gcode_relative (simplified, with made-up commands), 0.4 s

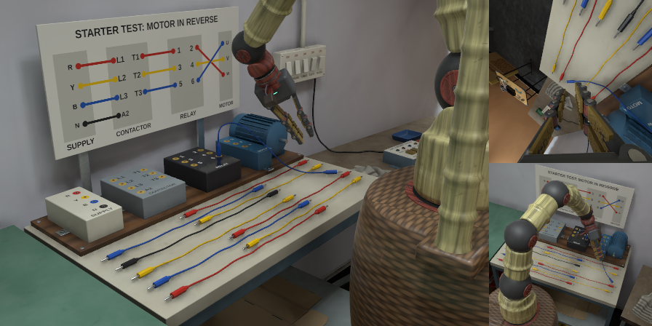R 540 -245 141, -25 -50 -83, 77 42 -48, 19. Base. Camera -239 847 561, 63 -69 -35, -74 -67 -1

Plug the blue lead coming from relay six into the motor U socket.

G91 G1 X-7.5 Y-37.6 Z-6.2 A9.8 B-12.1 C-36.0 S19.1
